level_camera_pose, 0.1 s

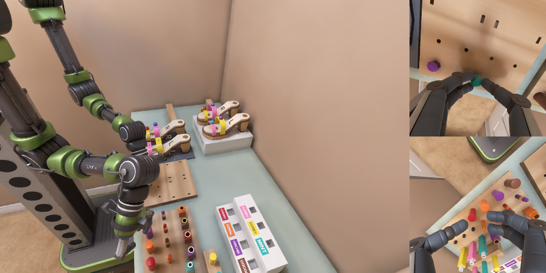R -163 591 236, -1 100 1, 32 0 95, 28, tips 0 -24 129, 12 22 130, -12 22 131. L -211 686 501, 0 100 0, 49 0 -87, 12, tips 0 15 144, 12 -15 146, -12 -14 146. Base. Camera 1539, 3 64 77, 100 -5 0
R459648309499600501532500595028t500500500i500500500m500500500 L447671375500600500549500413012t500500500i500500500m500500500 B500500500

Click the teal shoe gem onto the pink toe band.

L445665388500600500553500415000t500494498i500506499m500505499
